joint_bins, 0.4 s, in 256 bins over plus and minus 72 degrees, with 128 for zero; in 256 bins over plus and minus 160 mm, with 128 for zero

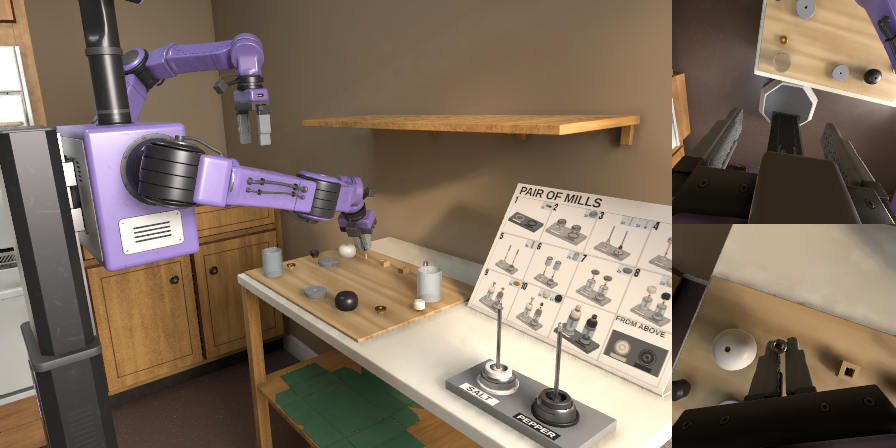R joints 73 4 95 50 -99 -63 -140, 691 33 53, 44 24 -86, 47 -89 -1, 11. L joints 146 34 66 106 100 109 -153, 401 100 381, 0 0 -100, 0 -100 0, 94. Torso joints 732. Base. Camera -198 -1058 475, 57 79 -24, 80 -60 -5

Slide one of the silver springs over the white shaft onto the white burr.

136 152 129 162 138 108 148 0 128 128 128 128 128 128 128 255 128 128 128 128
